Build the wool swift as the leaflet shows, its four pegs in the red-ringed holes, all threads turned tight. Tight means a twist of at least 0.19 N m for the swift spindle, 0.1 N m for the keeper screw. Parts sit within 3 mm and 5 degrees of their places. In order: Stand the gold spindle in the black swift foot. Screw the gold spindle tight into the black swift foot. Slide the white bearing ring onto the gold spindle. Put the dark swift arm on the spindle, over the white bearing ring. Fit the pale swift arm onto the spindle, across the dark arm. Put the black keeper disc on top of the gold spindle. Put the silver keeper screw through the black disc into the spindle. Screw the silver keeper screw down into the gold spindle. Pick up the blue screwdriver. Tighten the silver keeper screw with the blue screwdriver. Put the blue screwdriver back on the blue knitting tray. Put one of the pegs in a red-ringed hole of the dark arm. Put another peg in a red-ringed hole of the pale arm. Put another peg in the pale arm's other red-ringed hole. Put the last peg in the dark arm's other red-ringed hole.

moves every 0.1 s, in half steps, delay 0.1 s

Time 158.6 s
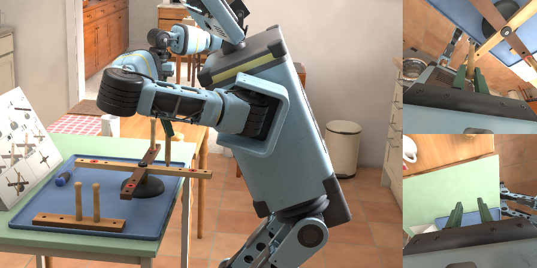C519 R460643773499600500599501489034e529597808 L480641656532594511467500595020e453588571

L570502548
L557502539
L539508528
L523516516
L510518507
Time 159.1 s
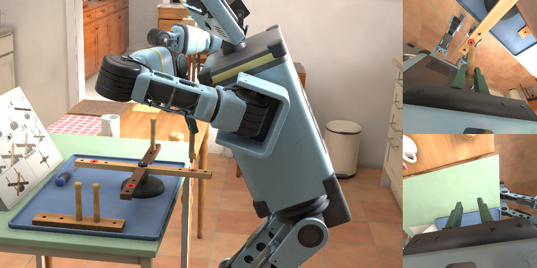C519 R461643773499600500599501489034e529597808 L497643667532594511467500594020e449584590

L503514503
hold
hold
hold
L500508494
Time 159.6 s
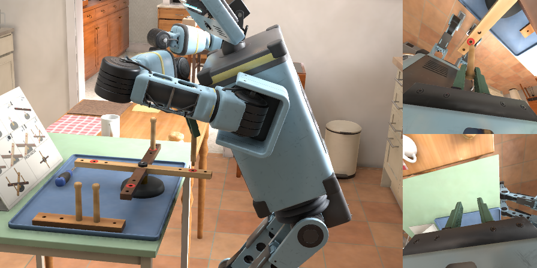C519 R460643773499600500599501489034e529597808 L497645667532594511467500595020e449585590

L500516489
L500516492
L500512497e500500500
L500508500
L500506500
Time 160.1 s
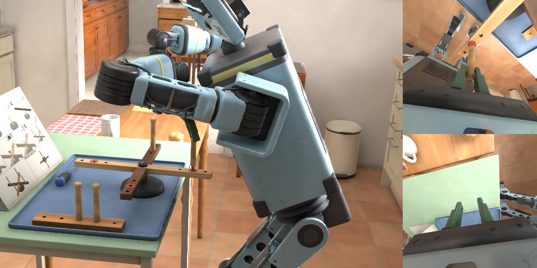C519 R460643773499600500599501489034e529597808 L497648665532594511467500594020e449587589

L501506501
hold
L500502500
L497502500
L497502500
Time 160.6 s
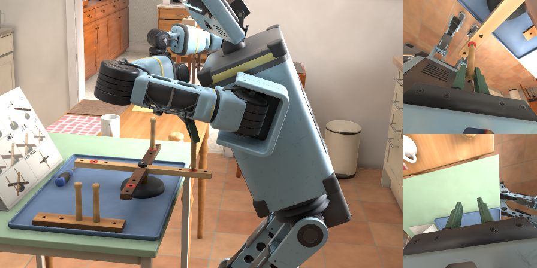C519 R461643773499600500599501489034e529597808 L497649666532594511467500595020e449587589

L500504500
hold
hold
hold
L500504500
L500508500
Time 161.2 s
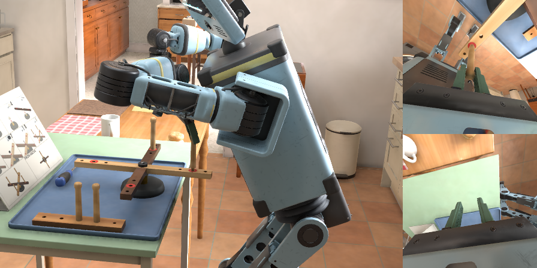C519 R460643773499600500599501489034e529597808 L497650666532594511467500595020e449588590

L500508503
L500506506
L502504507
L502504507
hold
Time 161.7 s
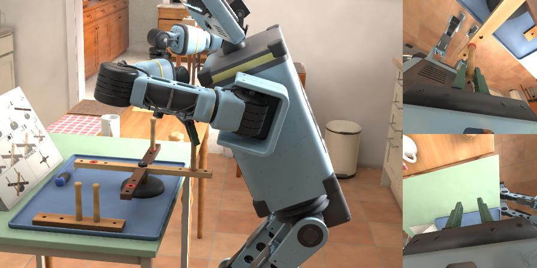C519 R460643773499600500599501489034e529597808 L497652667532594511467500595020e448589591

L499502501
hold
L500500500
L500500500500500500521
hold
hold
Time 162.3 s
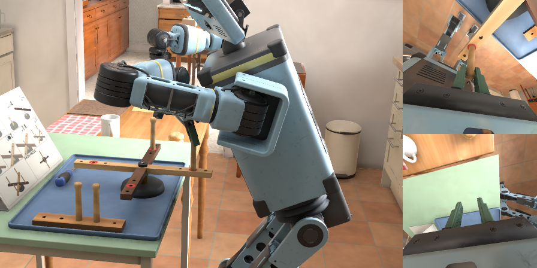C519 R460643773499600500599501489034e529597808 L497652667532594511467500595024e448589591

hold
L500496500
L499478499
L496458496
Re500502500 L481446485e511472470
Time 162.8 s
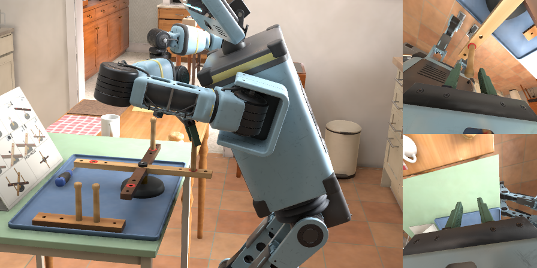C519 R460643773499600500599501489034e529597808 L497650667532594511467500595041e448588591

L465444470
L444464454
L430492444
L424508438e519528423
L422514437e524526427
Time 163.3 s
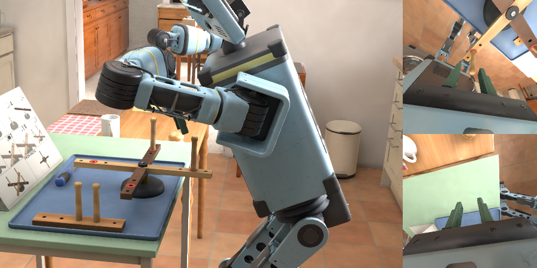C519 R460643773499600500599501489034e529597808 L483640656532594512467499594041e453588571

L422516437e525526434
L424518438e526520442
L424518438
L422518437
L422516437
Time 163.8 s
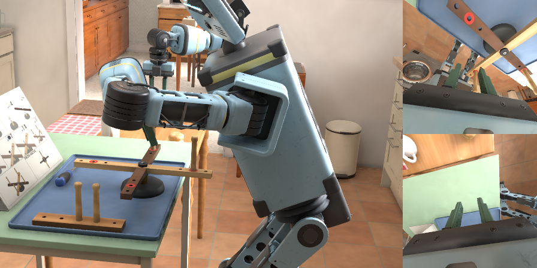C519 R461643773499600500599501489034e529597808 L464644640533594512467500595041e459594558

L424516438
L421516438e515510478
L422516437e511506485
L422516437
L424516438
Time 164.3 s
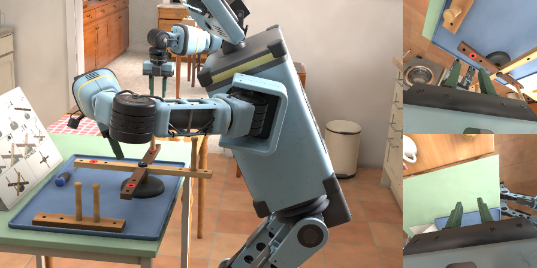C519 R460644773499600500599501489034e529597808 L442649622533594511467500595041e463598550

L425516439
L428516445
L444512457
L462508470e493500507
L481504485e495496506
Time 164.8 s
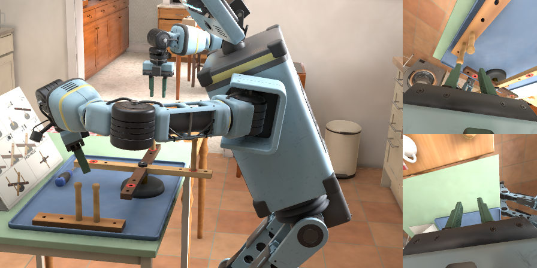C519 R460643773499600500599501489034e529597808 L423653607533594511467500595041e463601550

Le497498503
hold
hold
hold
hold
L500522500
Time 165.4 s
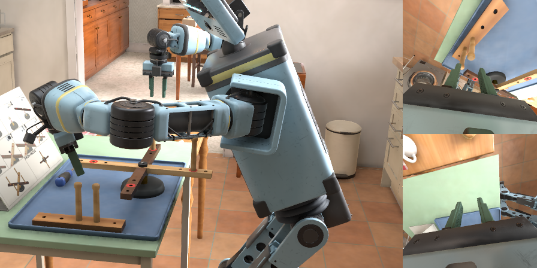C519 R460643773499600500599501489034e529597808 L421654605532594511467500595041e463601550

L500546500
L500558500
L499556499
L500544500e499512501
L500526500
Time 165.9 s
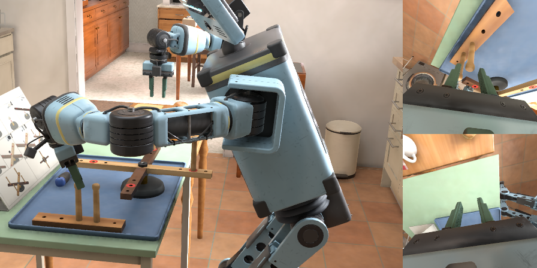C519 R460643773499600500599501489034e529597808 L421666605532594511467500595041e462607550

L500510500
hold
hold
L500500500500500500460
hold
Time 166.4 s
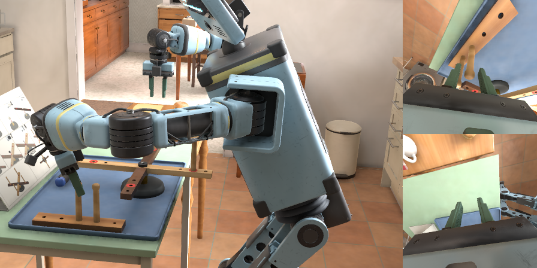C519 R460643773499600500599501489034e529597808 L421669605532594511467500595038e462607550

hold
hold
hold
hold
hold
L500476500
